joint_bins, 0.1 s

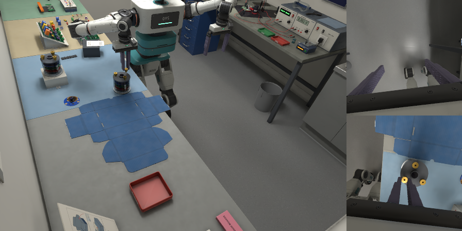R joints 78 80 -56 125 -79 109 -134, 329 -353 137, 0 1 -100, 0 -100 -1, 18. L joints 123 29 -104 81 -62 97 -129, 490 155 235, 0 0 -100, 0 -100 0, 128. Torso joints 294. Base. Camera 1495 -835 948, -59 44 -68, 51 85 11

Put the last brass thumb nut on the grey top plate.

127 128 128 128 127 127 127 0 128 128 128 128 128 128 128 255 128 128 128 128
